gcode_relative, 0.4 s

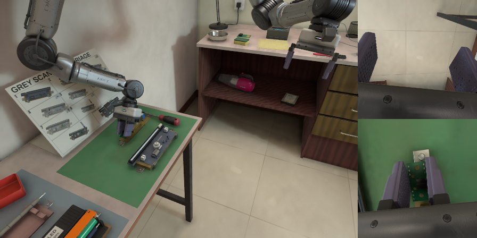R 130 -258 44, 30 -49 -82, -85 -53 0, 23. L 524 195 323, 6 -33 -94, -91 -40 8, 94. Base. Camera 847 -447 621, -68 42 -60, 55 83 -4

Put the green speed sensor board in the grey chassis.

T1 G91 G1 X50.0 Y51.9 Z24.4 A0.1 B0.1 C-0.4 S0.0
